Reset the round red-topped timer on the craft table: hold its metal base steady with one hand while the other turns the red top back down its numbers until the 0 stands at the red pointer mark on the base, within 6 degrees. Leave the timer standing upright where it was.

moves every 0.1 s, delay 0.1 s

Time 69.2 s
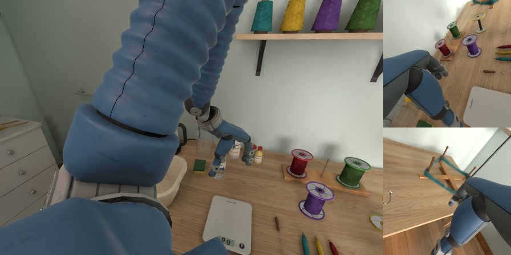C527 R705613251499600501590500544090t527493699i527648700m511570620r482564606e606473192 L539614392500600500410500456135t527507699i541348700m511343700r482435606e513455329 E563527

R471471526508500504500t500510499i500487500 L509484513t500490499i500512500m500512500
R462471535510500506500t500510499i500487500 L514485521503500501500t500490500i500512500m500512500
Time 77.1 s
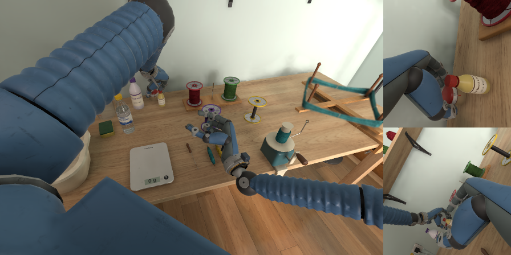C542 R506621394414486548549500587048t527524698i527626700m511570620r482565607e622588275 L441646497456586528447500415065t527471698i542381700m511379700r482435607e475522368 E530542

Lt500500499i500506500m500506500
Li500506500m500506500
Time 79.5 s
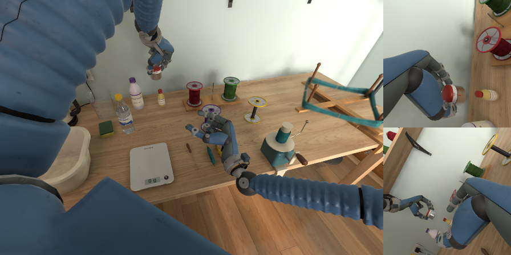C542 R506621394414486548549499587048t527524698i527626700m511570620r482565607e622588275 L456598475456585528448502414053t526469698i542389700m510390699r482432590e486478342 E530542

L537491431498490501500
L534499429498488501500e532484456
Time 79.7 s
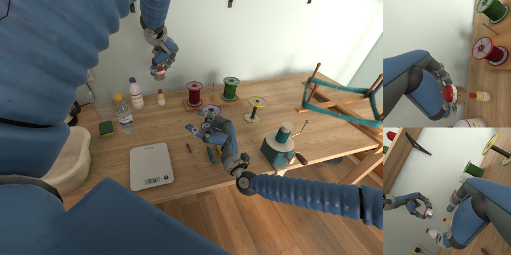C542 R506621394414486548549499587048t527524698i527626700m511570620r482565607e622588275 L462595465455585526453502412053t526469698i542389700m510390699r482432590e494474333 E530542

L533507428498486500500e499470467
R499498499 L531510428498486500500e474461477
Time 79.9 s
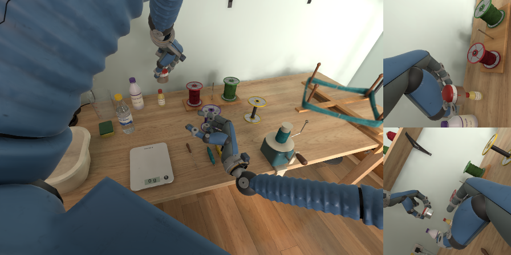C542 R505621394414486548549500587048t527524698i527626700m511570620r482565607e621588275 L467595455453585522459502409053t526469698i542389700m510390699r482432590e500472324 E530542

R494497502 L529513428498486500500e466461483
R487497505 L527516426498487501500e465466488
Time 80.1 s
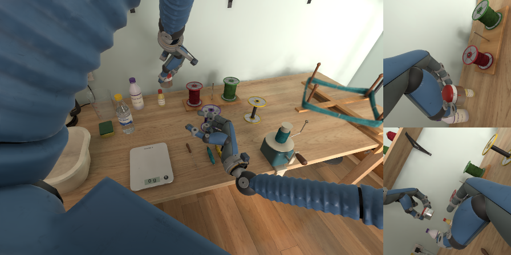C542 R505621394414486548549499587048t527524698i527626700m511570620r482565607e621588276 L472596444452586518467502406053t526469698i542389700m510390699r482432590e499467318 E530542

R478495510 L526518426498487500500e466473495
R471494514499500500500 L526517429498488500500e465476501
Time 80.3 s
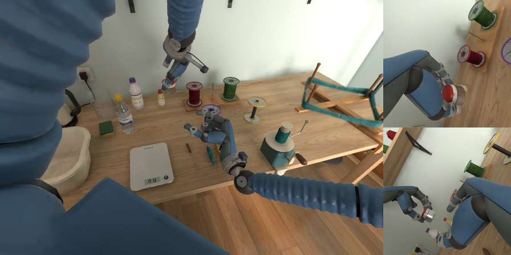C542 R502621396413486548548499587048t527524698i527626700m511570620r482565607e618589277 L476599432450585515474502403053t526469698i542389700m510390699r482432590e497462314 E530542

R467493517 L524516433498489500500e465481507
R467493517 L521514439497491500500e472487508
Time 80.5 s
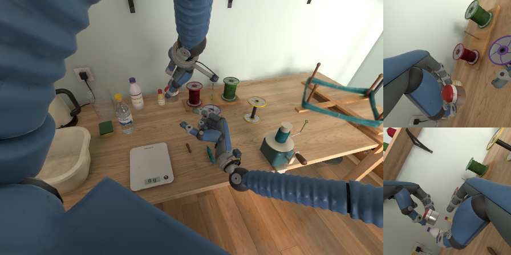C542 R497620399413486548548500588048t527524698i527626700m511570620r482565607e614589280 L480602421449585513480503402053t526469698i542389700m510390699r482432590e494459312 E530542

R471494515 L516512449497493499500e480492508
R476494512 L512508461497495499500e484496510
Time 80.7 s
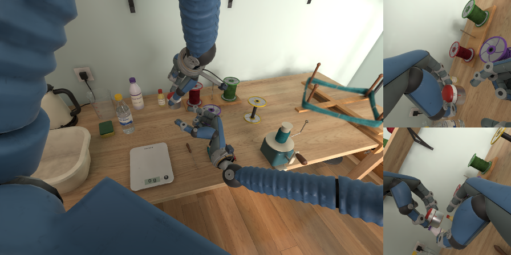C542 R492619402413486547548500588048t527524698i527626700m511570620r482565607e609589283 L483604412448585510485502401053t526469698i542389700m510390699r482432590e492457310 E530542

R481495510 L507504476e485498513
R485495507
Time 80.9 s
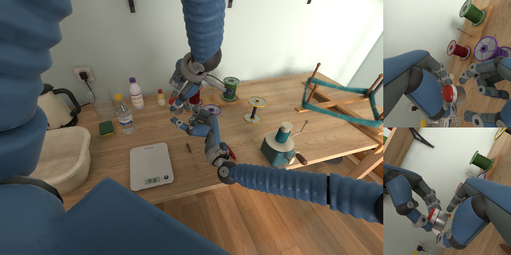C542 R488618404413486548548500588048t527524698i527626700m511570620r482565607e606589284 L484605407449585509486502401053t526469698i542389700m510390699r482432590e491456310 E530542

R491497504
L501499498
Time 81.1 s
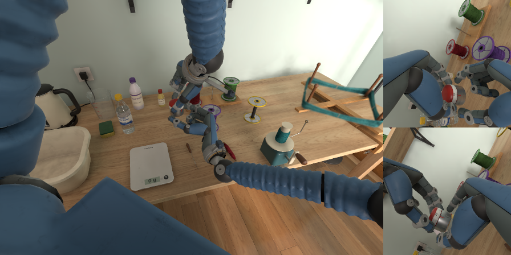C542 R486618405413486548548500588048t527524698i527626700m511570620r482565607e604589285 L485605406449585508487501401053t526469698i542389700m510390699r482432590e489455311 E530542

hold
L501498498499500500500
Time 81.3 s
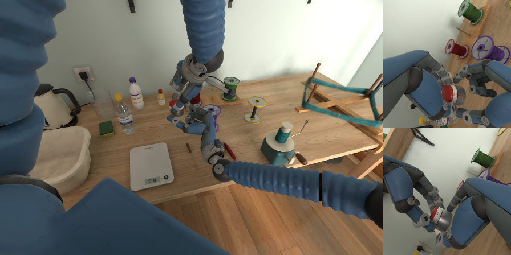C542 R486618405413486548549500587048t527524698i527626700m511570620r482565607e604589285 L485606406449586507487501401053t526469698i542389700m510390699r482432590e488455312 E530542

hold
hold
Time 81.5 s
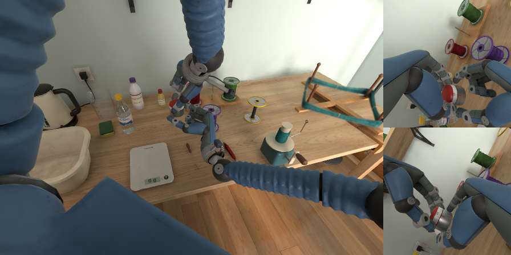C542 R486618405413486548549500587048t527524698i527626700m511570620r482565607e604589285 L485606406449586507487500401053t526469698i542389700m510390699r482432590e488455312 E530542

R500498499t500502500
Rt500506500i500495500
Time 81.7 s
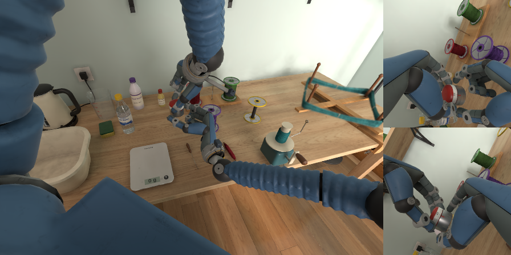C542 R486618405413486548549500587048t527524698i527626700m511570620r482565607e604589285 L485606406449586507487500401053t526469698i542389700m510390699r482432590e488455312 E530542

hold
Rt499505500
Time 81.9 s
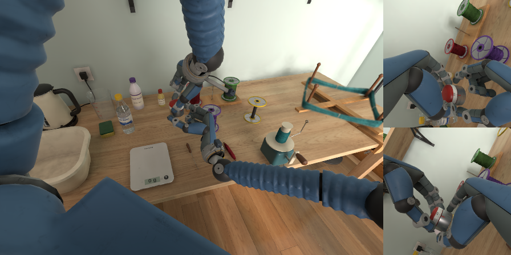C542 R486618405413486548549500587042t527528698i527622700m511570620r482565607e604589285 L485606406449586507487500401053t526469698i542389700m510390699r482432590e488455312 E530542

Rt499504500i499496500
Rt500504500i500496500
Rt500499500i500496500
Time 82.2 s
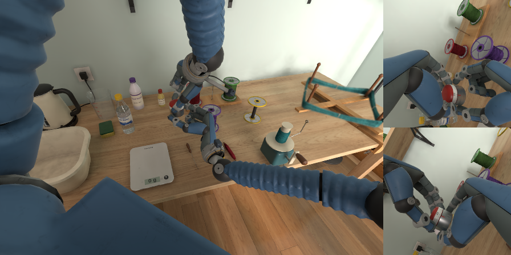C542 R486618405413486548549500587039t526530698i527620700m511570619r482565607e604589285 L485606406449586507487500401053t527469698i542389700m510390699r482432590e488455312 E530542

Ri500495500
hold
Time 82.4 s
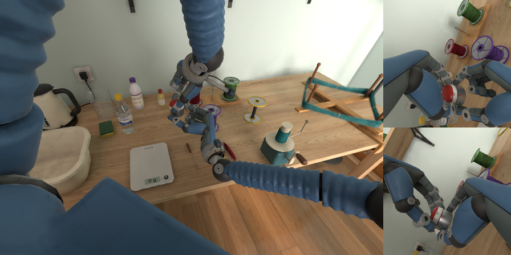C542 R486618405413486548549500587039t526529698i527617700m511570619r482565607e604589285 L485606406449586507487500401053t527469698i542389700m510390699r482432590e488455312 E530542

Ri500496500 Lt501488499i498508498m501505499r499499499
Ri500495500
Ri500495500
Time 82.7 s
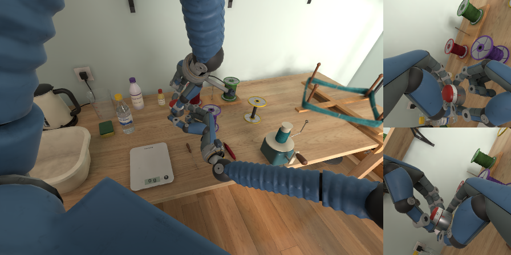C542 R486618405413486548549500587038t526528698i527614700m511570619r482565607e604589285 L485606406449586507487500401053t526469698i541389700m511390700r481431590e488455312 E530542

Rt501505500i500499500
Rt501516498i501490498m500500497r500500497
Rt502527495i503479495m500499495r500500495
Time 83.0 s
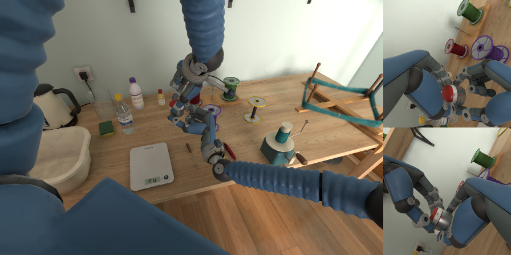C542 R486618405413486548549500587035t526531698i527614700m511570619r482565606e604589285 L485606406449586507487500401053t527469698i541389700m511390700r481431590e488455312 E530542

Rt502532493i504472492m500499495
Rt502530494i504472493m500500495r500500495
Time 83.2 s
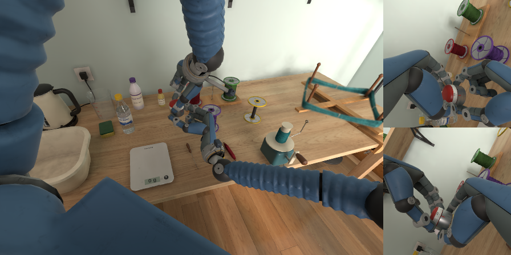C542 R486618405413486548549500587033t526532698i527613700m511569615r482565602e604589285 L485606406449586507487500401053t527469698i541389700m511390700r481431590e488455312 E530542

Rt502531494i504471493m500500495r500500495 L501498499500497500500
Rm500500495 L501498500500492500500
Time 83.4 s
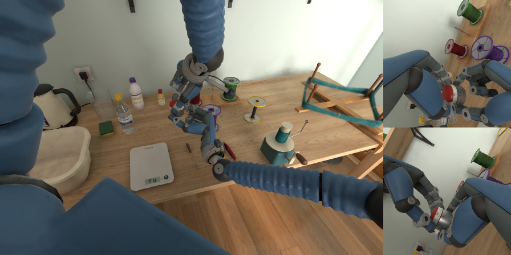C542 R486618405413486548549500587033t526532698i527613700m511570612r482565599e604589285 L485606406449586506487500401053t527469698i541389700m511390700r481431590e488455312 E530542

Rm500500495r500501496 L501498501500486500500
Rm500500495r500501496 L500498502500480500500
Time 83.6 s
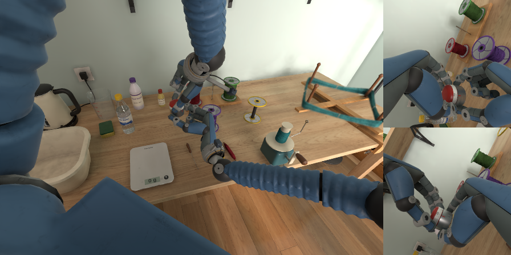C542 R486618405413486548548500587033t526533698i527613700m511570609r482565597e604589285 L485606407449586503494500400053t526469698i541389700m511390700r481431590e488456314 E530542

Rm500500495r500501496 L500498502500477500500
Rm500501496r500501496 L500498502500475500500e499519531
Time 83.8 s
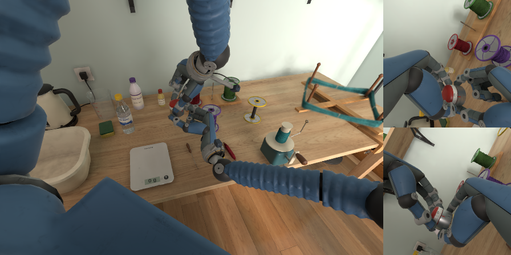C542 R486618405413486548548500588033t526533698i527614700m511570605r482566594e604589285 L485606407449586497506500400053t526469698i541389700m512390700r481431590e488458317 E530542

L499498501500475500500
Rm500502497r500502498 L499498501500474500500
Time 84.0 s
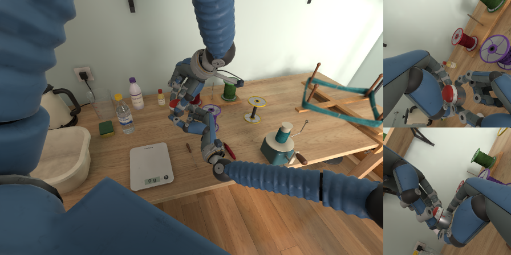C542 R486618405413486548548500588033t526533698i527614700m511570603r482566592e604589285 L485606407450586490521500402053t526469698i541389700m512390700r481431590e488460321 E530542

L499498501500474500500
Ri505470492r499502498 L499498502500474500500
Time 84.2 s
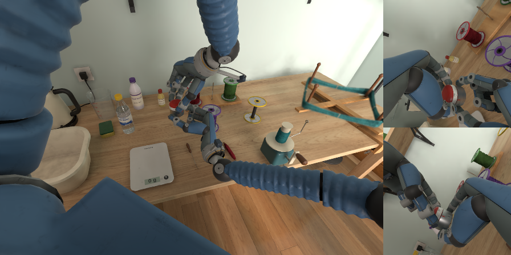C542 R486618405413486548548500588034t526533698i527614700m511572602r482568591e604589285 L484606407452586482535500406053t526469698i541389700m512390700r481431590e488463324 E530542

L499498502500475501500e502526531
L498497502499475501500
